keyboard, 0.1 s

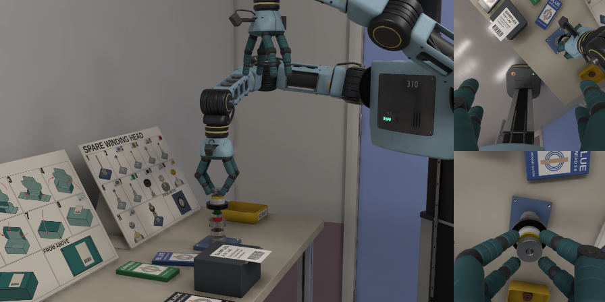R -26 341 1440, 0 100 0, -98 0 22, 21, tips 19 -19 131, 19 19 131, -19 19 131, -19 -19 131. L 90 40 1333, 0 100 0, -43 0 90, 112, tips 19 66 131, 19 -66 131, -19 -66 131, -19 66 131. Base. Camera 498, 0 17 99, 100 1 0

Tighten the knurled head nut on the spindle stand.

R> a1 q12
